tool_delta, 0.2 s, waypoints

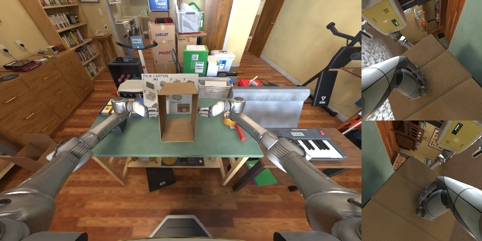R 99 476 544, -87 23 44, -49 -24 -84, 7, tips 16 38 134, 24 61 135, 6 60 134, -11 64 131. L -126 479 546, 87 24 44, -49 22 84, 8, tips 16 -38 134, 25 -62 135, 7 -61 134, -12 -64 131. Base. Head 0 46. Camera 1466, 0 72 69, 100 0 0

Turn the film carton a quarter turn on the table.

R488526495499522543510t500500500i502510502m501511504r500501500 L487479487501522456507t500500500i501496501m500491504r500493503 B500500500 E499500
